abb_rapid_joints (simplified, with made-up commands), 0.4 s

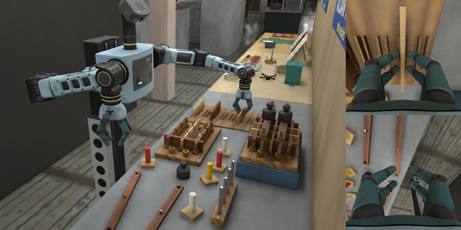R joints 89 116 -72 119 -81 105 -15, 272 -498 217, 0 0 -100, -94 -34 0, 28, tips 19 -22 131, 19 22 131, -19 22 131, -19 -22 131. L joints 76 51 -82 75 -98 85 23, 549 338 48, 0 0 -100, 100 0 0, 14, tips 19 15 132, 19 -15 131, -19 -16 131, -19 16 131. Torso joints 684. Base. Camera 797 -1253 693, -36 85 -39, 92 39 0
T_ROB_R: MoveAbsJ [89.1,115.7,-71.5,119.2,-80.8,104.9,-15.3], v10, fine, tool0;
T_ROB_R: g_MoveTo 27.5;
T_ROB_R: Set_thumb [18.6,-21.9,130.7];
T_ROB_R: Set_index [18.6,21.8,130.8];
T_ROB_R: Set_middle [-18.6,22.2,130.8];
T_ROB_R: Set_ring [-18.6,-21.9,130.8];
T_ROB_L: MoveAbsJ [75.7,51.1,-81.7,74.7,-98.1,84.9,23.2], v10, fine, tool0;
T_ROB_L: g_MoveTo 13.9;
T_ROB_L: Set_thumb [18.9,14.9,131.6];
T_ROB_L: Set_index [18.6,-15.3,131.3];
T_ROB_L: Set_middle [-18.6,-16.1,131.0];
T_ROB_L: Set_ring [-18.6,15.6,131.3];
Set_torso [684.1];
Set_base [0.0,0.0,0.0];

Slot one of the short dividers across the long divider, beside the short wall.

T_ROB_R: Set_thumb [18.7,-22.2,130.7];
T_ROB_R: Set_index [18.6,21.6,130.8];
T_ROB_R: Set_middle [-18.6,22.0,130.7];
T_ROB_R: Set_ring [-18.6,-22.0,130.8];
T_ROB_L: g_MoveTo 0.0;
T_ROB_L: Set_thumb [18.9,6.9,131.6];
T_ROB_L: Set_index [18.6,-8.6,131.0];
T_ROB_L: Set_middle [-18.6,-8.2,131.0];
T_ROB_L: Set_ring [-18.6,6.0,130.9];
